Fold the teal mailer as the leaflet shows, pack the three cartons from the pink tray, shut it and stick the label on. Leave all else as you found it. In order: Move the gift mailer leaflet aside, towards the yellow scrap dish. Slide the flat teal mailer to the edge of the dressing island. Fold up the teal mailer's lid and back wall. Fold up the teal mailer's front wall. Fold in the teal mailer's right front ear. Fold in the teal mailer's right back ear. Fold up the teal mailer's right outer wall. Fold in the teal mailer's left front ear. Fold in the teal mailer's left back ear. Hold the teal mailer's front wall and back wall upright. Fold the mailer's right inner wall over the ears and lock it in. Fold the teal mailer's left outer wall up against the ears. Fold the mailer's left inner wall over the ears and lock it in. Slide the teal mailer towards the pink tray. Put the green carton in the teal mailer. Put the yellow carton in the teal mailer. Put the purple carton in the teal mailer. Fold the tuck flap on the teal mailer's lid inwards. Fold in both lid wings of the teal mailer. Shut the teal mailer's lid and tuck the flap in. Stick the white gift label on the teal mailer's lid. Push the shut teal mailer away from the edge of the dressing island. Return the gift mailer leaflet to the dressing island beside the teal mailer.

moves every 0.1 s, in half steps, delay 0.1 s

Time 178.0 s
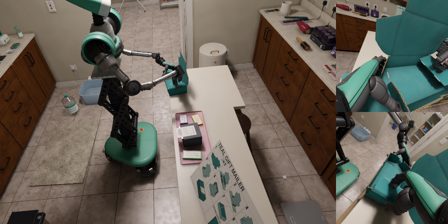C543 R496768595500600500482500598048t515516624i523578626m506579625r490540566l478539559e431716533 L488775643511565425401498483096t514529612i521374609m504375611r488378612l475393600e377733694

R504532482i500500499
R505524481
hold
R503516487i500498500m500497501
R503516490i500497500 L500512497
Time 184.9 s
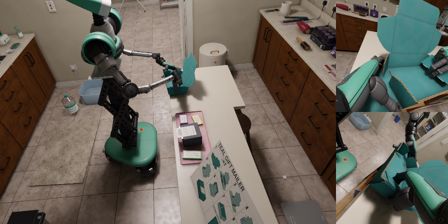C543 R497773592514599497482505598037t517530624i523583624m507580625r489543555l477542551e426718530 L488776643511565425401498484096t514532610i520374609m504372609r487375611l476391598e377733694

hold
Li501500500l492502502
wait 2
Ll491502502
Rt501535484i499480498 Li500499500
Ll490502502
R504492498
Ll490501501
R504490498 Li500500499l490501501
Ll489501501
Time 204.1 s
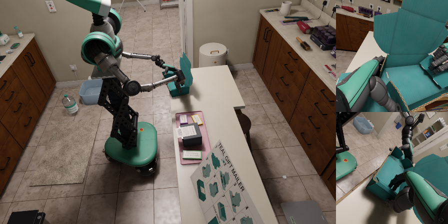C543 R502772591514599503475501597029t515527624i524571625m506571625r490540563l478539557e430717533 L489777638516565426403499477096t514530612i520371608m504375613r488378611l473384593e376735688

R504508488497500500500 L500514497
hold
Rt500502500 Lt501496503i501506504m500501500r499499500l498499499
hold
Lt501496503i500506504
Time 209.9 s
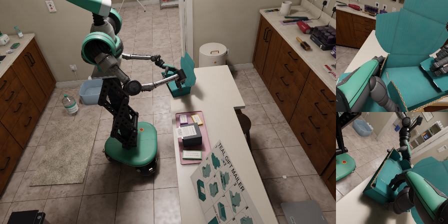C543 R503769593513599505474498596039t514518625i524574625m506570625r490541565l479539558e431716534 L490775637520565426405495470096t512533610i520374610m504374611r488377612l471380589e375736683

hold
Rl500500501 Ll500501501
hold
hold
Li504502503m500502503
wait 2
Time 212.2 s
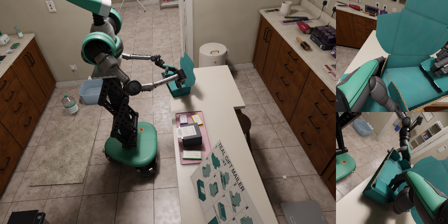C543 R503769592513599505474498596039t514518625i524574625m506570625r490541565l479539559e431716534 L490775637520565427405495469096t512532610i522375612m504379622r488378612l472381591e375736683

L502504494501500493500t500501500i500499500m499500500e501498508
L501506493502500491500t500501499i500499499m500499499r500499499l500499499e500498510
L502504494503500492500t500501499i500498499m501498499r500498498l500498498
L501504496502500494500t501501498i501498498m501497498r500497497l499497497
hold
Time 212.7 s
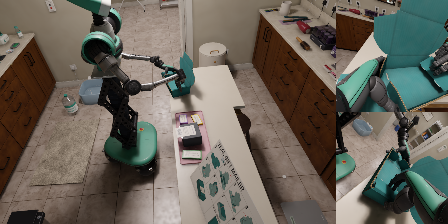C543 R503769593513599505474498596040t514517625i524574625m506570625r490541565l479539559e431716534 L491776636524564427405501470096t512535607i521373610m504377621r487376610l471380589e374735684

Lr500498499
Li501500499
Lt503498503i500502501m500505498r500502502l501503503
L501502498t503492508r500506504l501505505
L501506498t503491508m500512503r500508506l501506506
L501508498t502497502i499503502m500512505r500509506l500507506
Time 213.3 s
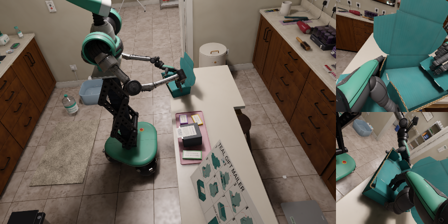C543 R503769593513599505474498596040t514517625i524574625m506570625r490541565l479539559e431716534 L490777636524564427405502470096t514534610i522373609m504380619r488379613l472384593e375735685

L502510497t501499500
Lt500498500r499505503l501500500
Lt500495503i500502501m500509503r498503502l500499500
Lt499492505i500503502m500510503
hold
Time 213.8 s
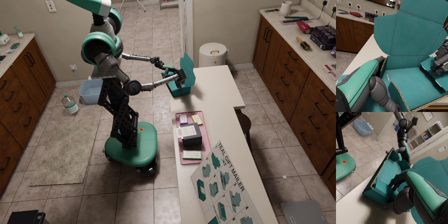C543 R503769593513599505474498596040t514517625i524574625m506570625r490541565l479539559e431716534 L491777637525564428405503470096t513535608i521376611m504383621r489382616l472386595e375735685

Lt500491506i500503502r498502501
Lt501490506m500510503
L499512494
hold
L498510493t502492506i500503501m499511503r498505503
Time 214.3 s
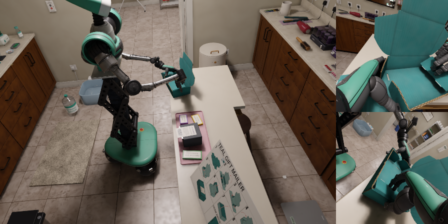C543 R503769593513599505474499596040t514517625i524574625m506570625r490541565l479539559e431716534 L491777637525564428405503470096t513533609i521377612m505384621r489382616l472386595e375735685

hold
hold
hold
hold
R502502497496496499500t503515497i500496499m500497499l500500499
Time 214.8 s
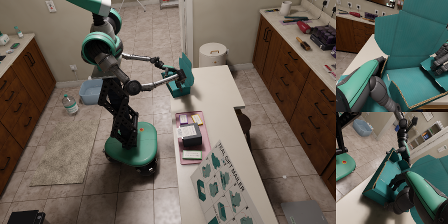C543 R503769593513599505474498596040t514517625i524574625m506570625r490541565l479539559e431716534 L491777637525564428405503470096t514532610i521379613m505384622r489383617l472386595e375735685

R505504494493492499500t504528493i499490498m500491497r500500498l500500498
R506508492494494498500t506539487i498484496m499485494r500500497l501500497
R504508495t505538486i498485496m499484494
R501510498t505535486i499489497m500487496r500500497l501501498
R499510502t505531487i500492498r500500497l500500498
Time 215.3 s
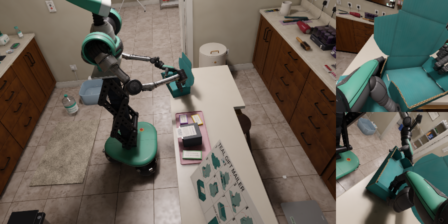C543 R504771589515599502471503596008t515534621i522558622m505557621r490541562l479539556e433715534 L491777637525564428405503470096t513533610i521379613m504385622r490383617l472386595e375735685

R499510504502498501500i500493498m500492498l500500498
R498512506m499492497r500500497l500500498 Lt501492505m501511503
R498512503l500501498
R499512502i499494498r499501497l500501498
R499512502t504526489
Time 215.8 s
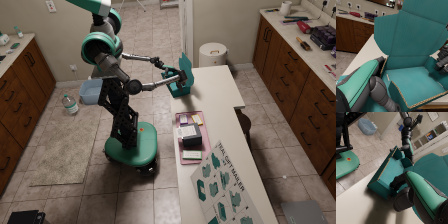C543 R504771588515599502470502595004t515538621i522557622m505557622r490541557l479540552e433715534 L491777637525564428405503470096t513532610i521379613m504385622r490383617l472386595e375735685

R500512500t504525489i499493497l500501499 L501512493
Rm500491496r500501499l500501499
R500512500t504524489i499492497
Rr500502499
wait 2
R502512501t503516494i499496499m500495499l500501500 Lt501496503m500505502r498502501
R503510502499498502500t502510497i500499500m500498500 Lt499500500i500500501m500500501r501500500
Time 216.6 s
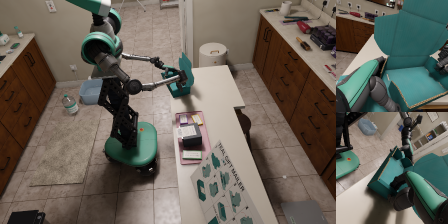C543 R505771588515599503470502595004t515539621i522557622m506557622r490543556l478541551e433715534 L491777637525564428405503470096t513532610i521379613m504385622r490383617l472386595e375735685

R502514501t502505499i500501500m500500501 Lt500501499i500499499m500499499r500499499l500499499
R502518501t501502500m500501500 Lt500502498i500498498m500499498r500498499l500498498
R502524501t500501500i500501500 Lt501502498i500498498m500499498r499498498l500498498
R502524501t500503500i500498500m500496499 Lt501501498i500498498m500498498r498497498l499497498
R500522500t500503500i500498500m500497500 Lt502501499i500496498m499493494r497491492l499495495
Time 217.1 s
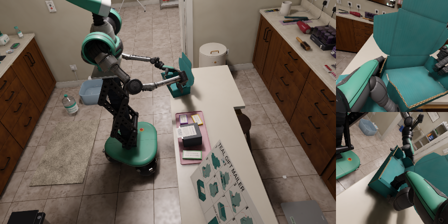C543 R505774588514599502469502595009t515536622i523560623m506559623r490543556l478542551e433715535 L491778636525564428405503470096t512536607i521377611m505381620r492380614l472383592e375735684

R500520500t500503500i500499500 Lt503501499i500496497m499491491r495487488l497490489
R501520498t500503500m500499501 Lt504500500i500496498m499493493r495488488l497491488
R500524497 Li500497498m500493493r498495494l497492490
R500526497t501505499i501502501 Lt503500500r499500500l499497495
R501526496m500498499l501499500 Lr501502502l500500499
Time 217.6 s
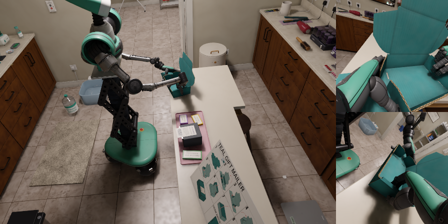C543 R505776589516599503469502595010t515534624i523559623m506558625r490543554l478542551e433716536 L490778636524564427405502470096t515537605i521371607m504370609r487368602l469373581e375735685

R499526494r500500503 Ll500501502
Rl501499501 Lt502499501i500499500
hold
Lr500500501
hold
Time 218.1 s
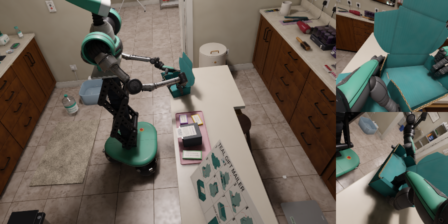C543 R505776589516599503469502595010t515534624i524560624m506558624r490543554l478541551e433716536 L490778636524564427405502470096t516537606i521370607m504369608r488369604l469375583e375735685

Rr500499503
R499528494t500505499m500499500r500499504
R499530494 Lt501499501
R499532494l500500501
R499534494 Lt501499501
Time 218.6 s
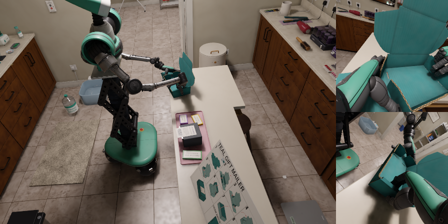C543 R505776589517599503469502595011t515533624i524560624m506557625r490543553l478541551e433716536 L490778636524564427405502470096t516537606i521370607m504369608r488369605l469375583e375735685

R499536494t500505499 Lt501499501
Rr500499505l501500501
R499536492
Lt500499501
hold
hold
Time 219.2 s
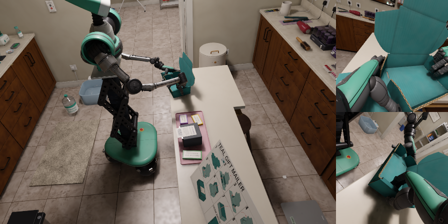C543 R505776589517598503469503595012t515532625i524560624m506557624r490542553l478541552e433716536 L490778636524564427405502470096t516536606i521370607m504369608r488369605l469375583e375735684

Rt501511497i499498500m500498499l501499501
Rt502518494i499495499m500495498
Rt502522492i499493498m500494497r500500504l500500499 Lt499499501
Rt502522492i499494498m500493497r500500503
Rt502522492 Ll500500501
Rr500501503l500501499
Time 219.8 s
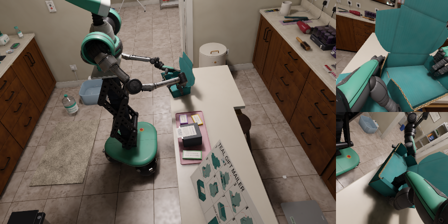C543 R505777589518598502468503595007t515533624i522556623m506555624r490543553l478541552e433716536 L490778636524564427405502470096t515536607i521370607m504369608r488369605l469375583e375735684

hold
Lt500499500
Lt500500499l500499499
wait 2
R498530493t503531486i499492497m499489494l501500500
R498524493t504536483i499489496m499487493 Lt500500501
R498520493t504537482m499486493
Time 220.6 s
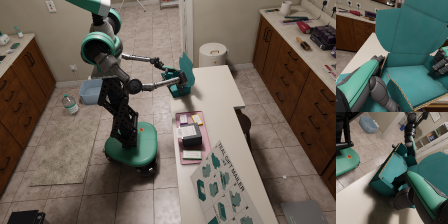C543 R505776589517599502468504595006t515534624i523554623m507554623r490543553l478542551e433716536 L490778636524564427405502470096t515536606i521370607m504369608r488369605l469375583e375735684

R498516493m498487493
R498514493i498491496
R498512493
hold
Rm502487493 Lt501499500
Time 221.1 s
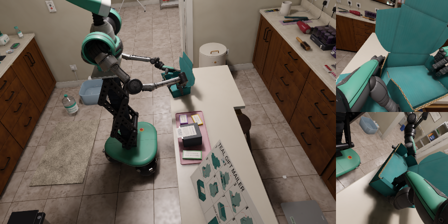C543 R505776589516599502468503595004t515535624i522553623m503553623r490543554l478542551e433716536 L491778636524564427405502470096t514536606i521370607m504369608r488369605l469375583e375735684

L501502498
hold
hold
R498516496t503531486i499493497m504489494
R498520496t502527488i499495497m504490494
R499524494t501525490i499496498m503492495
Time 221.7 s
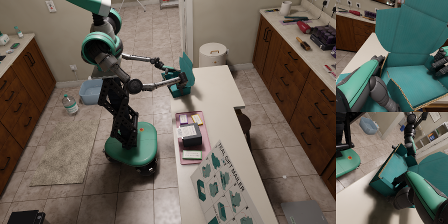C543 R505776589516599502468503595004t515534624i522553623m504553623r490543554l478542551e433716536 L490778636524564427405502470096t515536606i521370607m504369608r488369605l469375583e375735684

R499528494t501523491i499497498m500495497 Lt501500501
R498530493t502522492i500498500m499496498
R498532493t502521492
R498534493t502520493i500499500 Lt501500500
R496536495t502519493m500496498 Ll500501501
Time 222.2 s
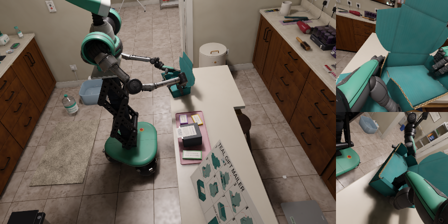C543 R505776589517598502468503595005t515534624i523554623m505553623r490543553l478542551e433716536 L490778636524564427405502470096t515536607i521370607m504369608r488369605l469374583e375735684

hold
Rm500497499
R498536493t502518494 Ll500501501
Ll500502502
Lt500500499
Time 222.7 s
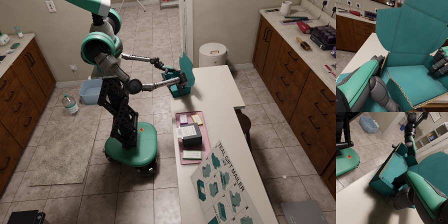C543 R505777589517598502468503595005t515534624i522554623m505553623r490543553l478542551e433716536 L490778636524564427405502470096t516536607i521370607m504369608r488369605l470376584e375735684

Lt499500499l500501501
Lt499500500
hold
Rt502522492i500498499m500495498 Ll499500500
Rt504533485i499492497m500490495
Rt504537482i499490495m500488493
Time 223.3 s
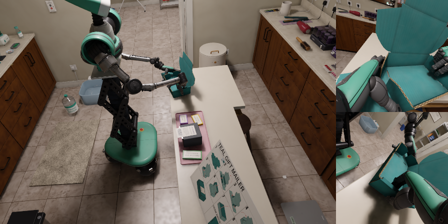C543 R505777589518598502468503595004t515534624i523553623m506553623r490543553l478542551e433716536 L490778636524564428405502470096t515536606i521370607m504369608r488369605l470376584e375735684

Rt505538481i498490495m499487493 Ll499499500
hold
R498536493i498491496m496488494 Ll500500501
R498538493 Ll499500500
R498540493
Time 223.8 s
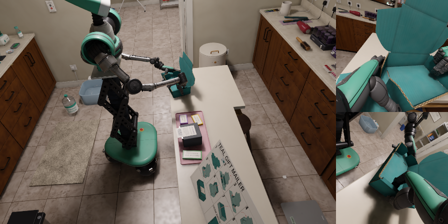C543 R505777589518598502468504595003t515534624i522553623m504552623r490543553l478542551e433716536 L490778636525564428405502470096t515536606i521370607m504369608r488369605l469375583e375735684

hold
hold
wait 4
R498536493t503531486i499494497m503491495 L506496495499498504500
R496532495t503527490i499496499m503494497 L508490493498496506500l499499499e499500494
R496528495t502523492i499498500m502495498 L507486491498496506500e501500498
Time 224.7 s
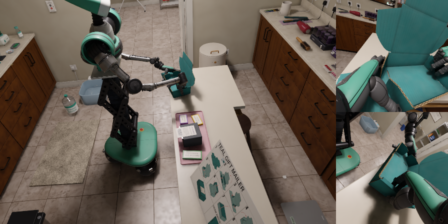C543 R505777589517598502468504595004t515534624i523553623m505552623r490543553l478542551e433716536 L490777636524565428405501469096t514536606i521370607m504369608r488369605l469375583e375736683

R498524496t502520493i500499500m500496498 L507486491498496506500e501500498
R497520498t501518494 L507484491496496505500t503500500l500501501e502502494
R496516499t501516495i500499500m500497499 L507484491496496505500e503502492
R496514499t501515495i500500499 L506490492t506500500e502502494
Ri500501500 Lt507500500l500501502e502502491
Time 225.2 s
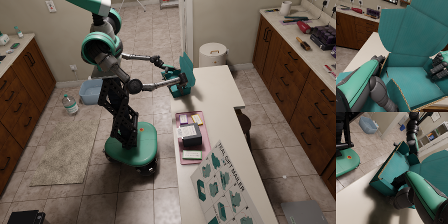C543 R505777588516599502469503595005t515534624i523554624m506554623r490544554l478542551e433716536 L491773635524565427406497467096t510536606i521370607m504369608r488369605l469374582e375736684

Rt502515496m500498499 Lt508500501
Rt502514496 Lt509500501
Ri500499500 Lt509500501l500502503
Lt509500501
Rt502513496 Lt509500501l500502503
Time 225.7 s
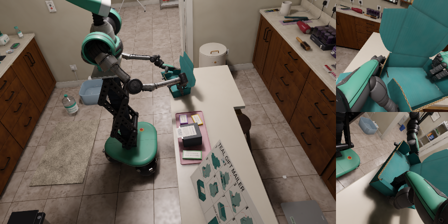C543 R505777588515599502469503595006t515534625i523555624m506554623r490544554l478542551e433716536 L491773635523565427406497467096t513537606i521370607m504369608r488369605l469374582e375735684

Ri500501500 Lt509500500
Rt502514496i499500500 Lt505497503i500505504m500504503r500505504l501504505
R496510502m500497499 L505500494t502491508i500511509m500509508r500510508l502508509
R496508502 Li500502501m500501500r500506505l502506507
Rt503515495 L504500495t503493505i500502501m500501500r500505504l501503504
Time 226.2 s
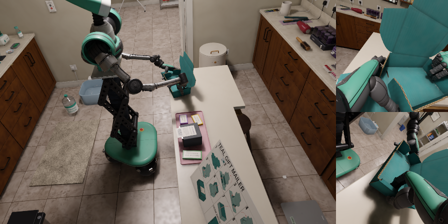C543 R505777588515599502469503595006t514534625i522555624m506554623r490544555l478542551e433716536 L491773635523565427406497467096t511535608i521376613m504375613r488375610l470377586e375735684

Ri501499500 Li501501500l500499499
hold
Lt504494504i500502501l500501501
Lm500501501r500501501
Ll500501501
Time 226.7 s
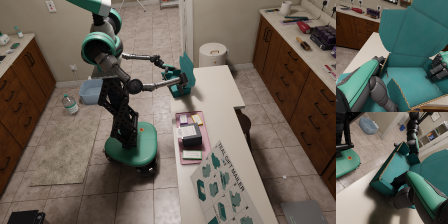C543 R505777588515599502469503595006t515534625i523555624m506554623r490544555l478542551e433716536 L491773635524565427406497467096t510534609i521376612m504374611r488378612l470376585e375735684

Lt505495504
Ll499500500
Lt506495504r500502500
R497506500
hold
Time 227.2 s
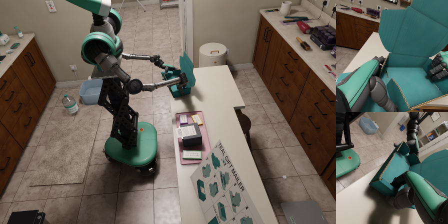C543 R505777588515599502469503595006t515534624i523555624m506554624r490544555l478542551e433716536 L491773635523565427406497467096t510533609i521376612m504375612r488379612l470376584e375735684

R497506500496500502500 Lr499500500
R496504502491500498500t504515496 Lt506496503r499499500l500501501
R496504502488500499500
R496504502490500500500
Lr500501501
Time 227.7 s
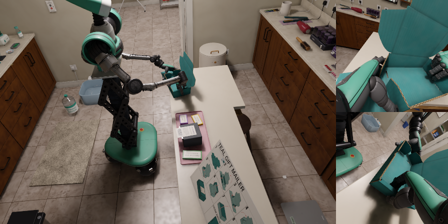C543 R505777588517599495469510595006t515535625i523555624m506554624r490544556l478542551e434715536 L491773635523565427406497467096t510533610i520376612m504375612r487378612l470376585e375735684

R497504500497500500500m500496498 Lt506497502
Ll500501501
Lr500502501
hold
Lr500501500
hold
R497508500
R497514500 Lr500499500
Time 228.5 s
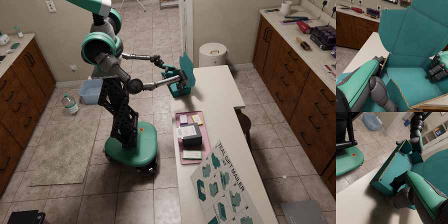C543 R505777588517598494469511595005t515535625i523555624m506554623r490544556l478542551e434715536 L491773635523565427406497467096t510534609i520377612m504375612r487379613l470377585e375735684

R497516500
R496520499
R496522499 Lr500502501l499501501
R496524499
R496524499t501514495m500498500
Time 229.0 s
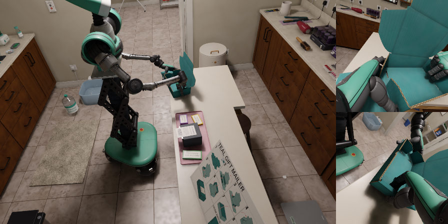C543 R505778588518598494469511594006t516534625i523555624m506553622r490544554l478542551e434716536 L490773635523565427406497467096t511534609i520377612m504375612r487379613l470377585e375735684

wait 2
Rm500498500
hold
Lt504497502
R498518496502502504500t501519494i499498499m500497499
R498512496508502506500t502524491i499496498m499494497
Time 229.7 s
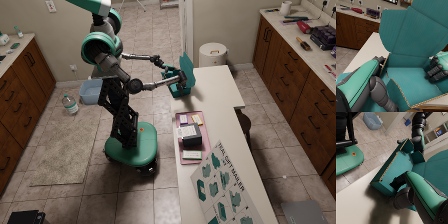C543 R505778588518598494469512594006t515533625i523555624m506553623r490544554l478542551e434716536 L490773635524565427406497467096t511534609i521377612m504375612r487379613l470377585e375735684

R499504494515500507500t502525491i499496498
R501500493518500509500
R501496493517502508500
R501498493514502505500i500499500 Lt502496502r499500500
Rm500497498 Ll500500501
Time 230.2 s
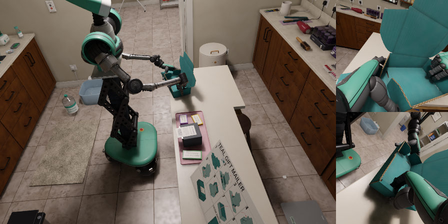C543 R505777588515599503468502595005t515531625i522552622m505551622r490544556l478542551e433716536 L491773634523564427406497467096t513534609i521377612m504375612r488379613l470377585e375736684

R500506497505502504500t503528489 Lt502494505i500501501r500501500l499498498
R498512499m500497499
R498516499 Lt502495504l500501502
R498520499t502528489 Ll500502503
R498526499i500498499m500498499 Li500502501
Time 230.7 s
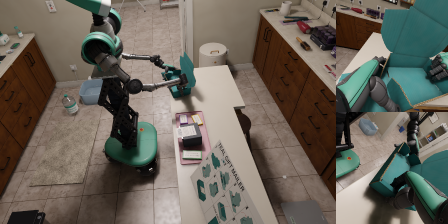C543 R505777588515599504468501595005t515531625i522552623m505550622r490544556l478542551e433716536 L491773634524564427406497467096t513533610i521377613m504375612r488379613l470376585e375736684

R500528497m500497498 Lt501497502l500501502
R498528496 Ll500502502
Rt502528490 Lt500497502
R498528496 Lm500501501l500500501
Ll500499499
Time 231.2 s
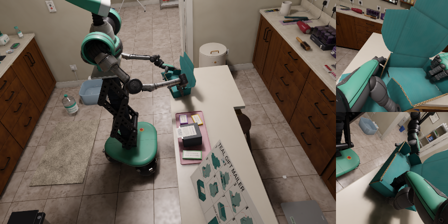C543 R505778588516599504468502595005t515531625i522551622m505550622r490544555l478542551e433716536 L491773634524564427406497467096t514532610i521377613m504375612r488379613l470377586e375736684

hold
Ll501502503
R498526496t502526491i499500500m500498499 Li500502501
R498520496t502523492i500501500m500499500
R498512496t502522493i500502501m501500500
R498508496t501520494i501502501 L503510500502498504500
R498504499506502505500t501519494i500502501 L503512500504498505500
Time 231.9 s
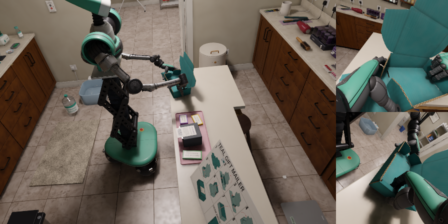C543 R505777588515599503468502595006t515531625i522552623m506551622r490544556l478542551e433716536 L491773634524565427406497467096t513533610i521378613m504376613r488380613l470377586e375736683

R497504498509502495500m499500500 L503514500505498504500r499501501e504500498
R496504495511502486500t502519494i500502500 L502512501506498502500e505498504
R495504494512502481500 L502512501506498502500e505498506
R494506495512502481500t500518495 L502512501505498504500r500502501e505500504
Rt500516496 Le503500500
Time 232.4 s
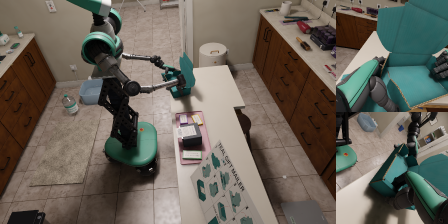C543 R505777588528596509469500595008t516531625i523555623m505552623r490544556l478542551e427719532 L491776635522569431406497467096t512533610i521378613m504376613r489380613l470378587e376735685

R497504500505500496500 Lt502497503
Lr497502501
Lt503497502
Rt499515496 Lr497503502
hold
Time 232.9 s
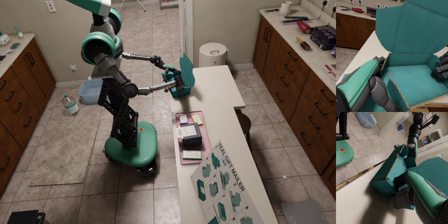C543 R505777588529595510469500595008t516531626i523555623m505553623r490544556l478542551e426719531 L491776635522570432406497467096t513533610i521379613m504376613r489380614l471378587e376735685

Rt499510497 Lr497502501
R498500499t500503499m500499500 Lr497502501
R497496498t500499500i500501500m500501500r500500501
R499492494503500502500t500499500i500502500m500502500r500500501
R503490492504500505500t500499500i500503500m500503500r500501500
R506490492504498511500t501499500i500501500r500500499 L500504500i500501501
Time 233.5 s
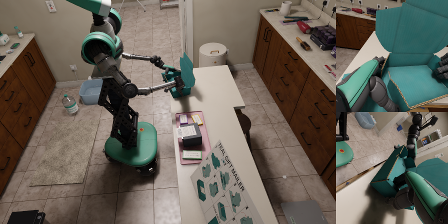C543 R504776587528595511468498595011t516529626i523556623m505554623r490544557l478542551e426719530 L491776635522570432406497466096t514532611i521379613m504376613r489380613l471378587e376735685

R506490495503498515500i500499500 L500504500499498502500
R506494495502500514500i500497500 Li500502501
R503498500500500510500 Lt501496503i500501500m500501500r498500500
Ri500499500m500501500r500500501 Lt501495503
R502500501499500502500t500500499r500499501l500500501
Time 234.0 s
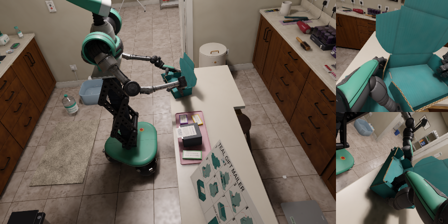C543 R505775586518597513468493595013t517528626i523555623m505556623r490544556l478542551e430717533 L491776635523570432406497466096t514529613i521380614m504376613r490381613l470378587e376735684

Rm500501500 Li500502501
Rt500501499 Lt501499501
hold
R500498500 Lr497501501
Li500502502m500501501
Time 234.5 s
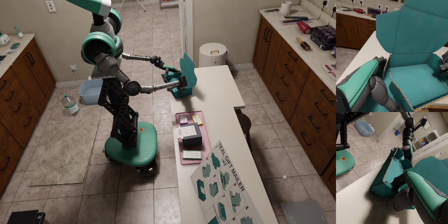C543 R505775586518598513468493595014t517527625i523555623m505557623r490543557l478542552e430717533 L491777635523569432406497466096t515528614i521380614m504377613r490380613l470378587e376735684

R499498502 Lt500498501
Rt499502500 Li500503502r497501501
Lt500497502m500501502
R500500500 Li501504502r497502501
Rt499506499i501506502m501502501r500499502l501499502 Lm500501501
